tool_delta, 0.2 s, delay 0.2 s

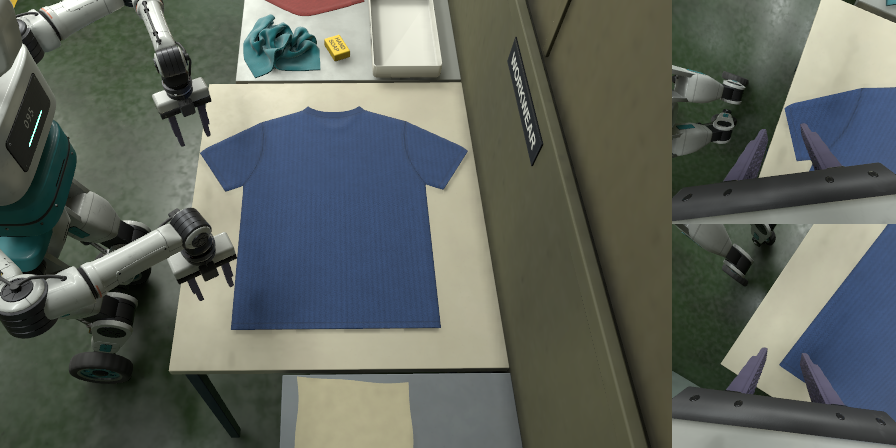R -274 1199 564, 0 100 0, 88 0 47, 61. L -376 1199 1005, 0 100 0, 88 0 47, 61. Base. Camera 1310, 0 85 52, 100 0 0

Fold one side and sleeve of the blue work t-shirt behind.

R469513538500500528489 L503518537500500527489 B500500500
